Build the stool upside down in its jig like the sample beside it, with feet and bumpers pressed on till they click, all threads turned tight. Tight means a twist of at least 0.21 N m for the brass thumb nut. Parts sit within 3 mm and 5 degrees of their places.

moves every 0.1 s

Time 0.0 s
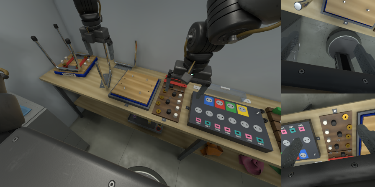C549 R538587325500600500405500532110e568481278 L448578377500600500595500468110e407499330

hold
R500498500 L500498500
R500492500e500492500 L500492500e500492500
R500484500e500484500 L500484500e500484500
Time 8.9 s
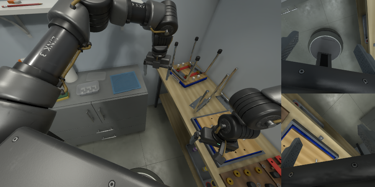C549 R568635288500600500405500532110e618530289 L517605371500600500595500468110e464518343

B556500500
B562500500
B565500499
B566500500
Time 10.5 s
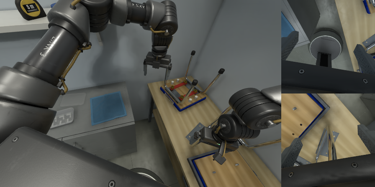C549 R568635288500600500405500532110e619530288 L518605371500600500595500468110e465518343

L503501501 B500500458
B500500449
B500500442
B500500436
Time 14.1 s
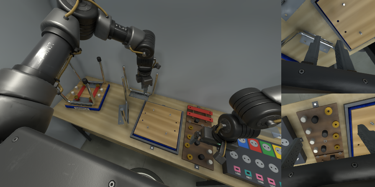C549 R568635287500600500405500532110e618530288 L500629365500600500527500404029e449528349

L479530494500535500500e483520507
L479530493500535500500e481523507
L479531492500536500500e482523506
L479530493500536500500e481525505
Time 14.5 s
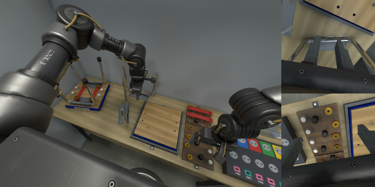C549 R568635287500600500405500532110e618530288 L492642362500600500476500403029e442537351

L478530493500535500500e482524504
L478530493500535500500e480525503
L479530493500535500500e480527502
L479530493500535500500e479530501
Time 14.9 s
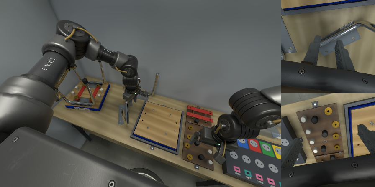C549 R568635287500600500405500532110e618530288 L483655359500600500432500427029e434548353

L479530494501536500500e479531499
L479530494501535500500e481526498
L480530494500533500500e484526497
L483529494500529500500e488522497
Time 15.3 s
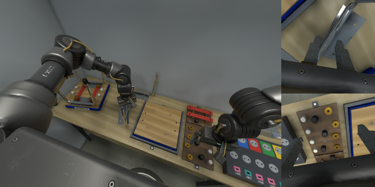C549 R568635287500600500405500532110e618530288 L474668356500600500405500469029e426560352

L487525496500521500500e491519497
L492519497500514500500e496512498
L497510499
L499504499500502500500
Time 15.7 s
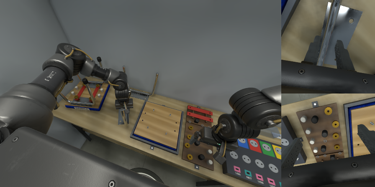C549 R568635287500600500405500532110e618530288 L470676355500600500400500491029e424566351

hold
L500499500
hold
hold
L500506500e497510498
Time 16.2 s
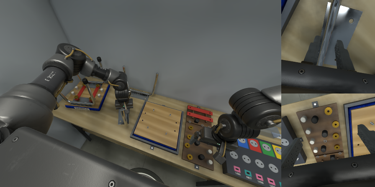C549 R568635287500600500405500532110e618530288 L470676355500600500400500491029e424566351

L500514501501501500500e498517497
L499521501e499521496
L501522501e504518497
L500520500
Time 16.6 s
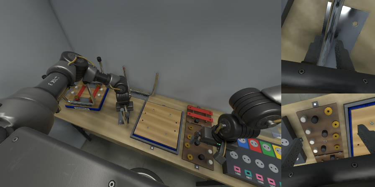C549 R568635287500600500405500532110e618530288 L470685355500600500400500492029e425573350

L500514500
L500508500
hold
hold
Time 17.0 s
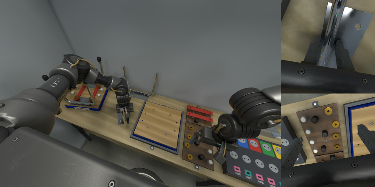C549 R568635287500600500405500532110e618530288 L470688356500600500400500492029e425576349

L500499500500500500471
hold
hold
hold
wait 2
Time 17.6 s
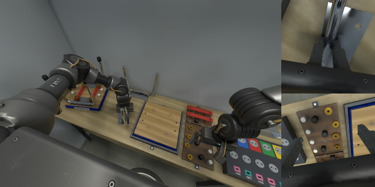C549 R568635287500600500405500532110e618530288 L470687356500600500400500492018e425576349

L500492500
L500483499
L501473500
L502467498500502500500
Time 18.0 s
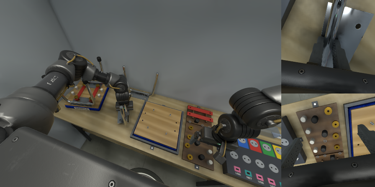C549 R568635287500600500405500532110e618530288 L470680355500600500400500492018e424572350

L506468494500508500500
L512475488500515500500
L519483482500524500500
L524489477500530500500e524489504
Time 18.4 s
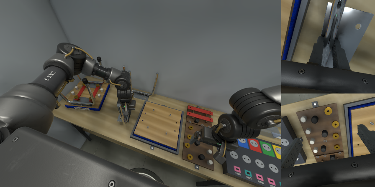C549 R568635287500600500405500532110e618530288 L476671350500600500402500519018e426565351

L527492474500534500500e531492503
L528492473500535500500e532493502
L527492473501535500500e532493501
L527492473501534500500
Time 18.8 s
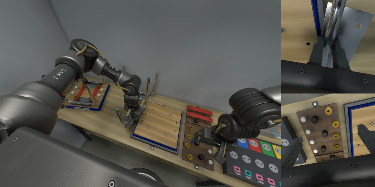C549 R568635287500600500405500532110e618530288 L487668339500600501424500565018e439562352

L527493473500534500500
L527493473500535500500
L527492474500535499500
L527492474500534499500
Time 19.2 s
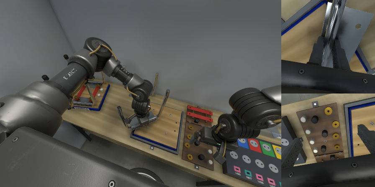C549 R568635287500600500405500532110e618530288 L499666328500600500466500594018e453560351

L528492473500535500500e538491492
L527493473500534500500e540492489
L526495474500533499500e535493489
L523497477500530499500
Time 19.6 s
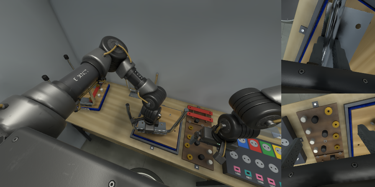C549 R568635287500600500405500532110e618530288 L510664317501600500515500599018e469557347

L517499483500522499500
L511502489500514500500
L505502495500506500500
L502500499500502499500
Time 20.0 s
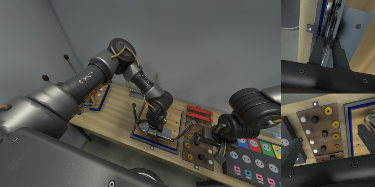C549 R568635287500600500405500532110e618530288 L514665313500600500533500594018e477558344

L500499500
hold
L500498500500500500500
L500498500
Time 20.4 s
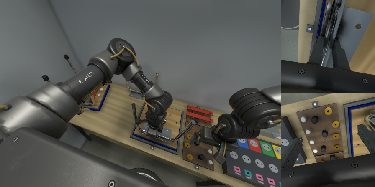C549 R568635287500600500405500532110e618530288 L514665313501600500533500594018e476558344

L500499500
L500504500
L500509500500501500500
L500513500
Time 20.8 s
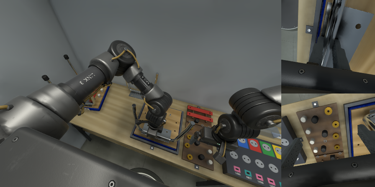C549 R568635287500600500405500532110e618530288 L514668313500600500534500594018e476560344

L500514500
L500513500
L499512499
L499510500
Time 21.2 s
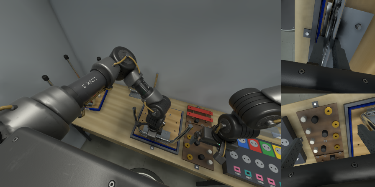C549 R568635287500600500405500532110e618530288 L514674313500600500534500594018e477565343

L500508500
hold
hold
hold
L500501500500500500511
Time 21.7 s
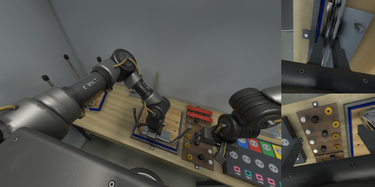C549 R568635287500600500405500532110e618530288 L514676313500600500534500594018e477567343

hold
hold
hold
hold
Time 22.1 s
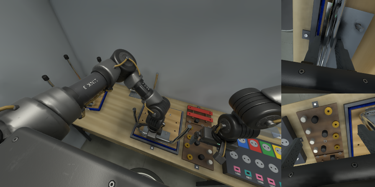C549 R568635287500600500405500532110e618530288 L514676313500600500534500594029e477567343

hold
L499491499
L499484501
L498480510
